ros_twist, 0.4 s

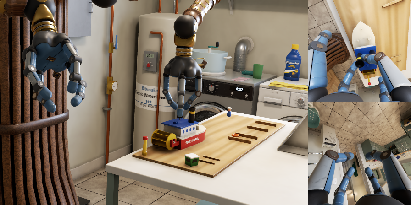R 566 -543 279, 63 -39 -67, 74 3 68, 56, tips 0 -38 179, 38 0 179, 0 38 179, -38 0 179. L 533 124 141, 0 0 -100, 89 46 1, 16, tips 0 18 178, 115 0 177, 0 -18 179, -116 0 177. Base. Camera 1259 -1305 498, -49 84 -22, 86 52 6

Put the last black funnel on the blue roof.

right_twist: {linear: {x: 0.000, y: 0.000, z: 0.000}, angular: {x: 0.00, y: 0.00, z: 0.00}}
right_gripper: {position: 0.056}
right_thumb: {thumb_x: 0.000, thumb_y: 0.000, thumb_z: 0.000}
right_index: {index_x: 0.000, index_y: 0.000, index_z: 0.000}
right_middle: {middle_x: 0.000, middle_y: 0.000, middle_z: 0.000}
right_ring: {ring_x: 0.000, ring_y: 0.000, ring_z: 0.000}
left_twist: {linear: {x: 0.000, y: -0.001, z: 0.000}, angular: {x: -0.01, y: 0.01, z: -0.01}}
left_gripper: {position: 0.018}
left_thumb: {thumb_x: 0.000, thumb_y: 0.025, thumb_z: 0.012}
left_index: {index_x: 0.000, index_y: 0.000, index_z: 0.000}
left_middle: {middle_x: 0.002, middle_y: -0.040, middle_z: 0.021}
left_ring: {ring_x: 0.000, ring_y: 0.000, ring_z: 0.000}
cmd_vel: {linear: {x: 0.000, y: 0.000}, angular: {z: 0.000}}
